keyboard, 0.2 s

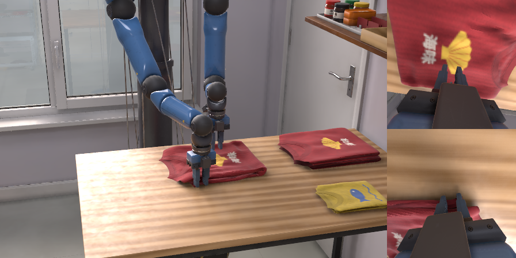R 35 926 1696, 0 100 1, -90 0 -43, 25. L 98 883 1915, 1 100 -6, -96 0 -28, 22. Base. Camera 944, 0 39 92, 100 -1 0

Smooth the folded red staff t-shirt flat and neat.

L> d25 r2 s20 i1 x8
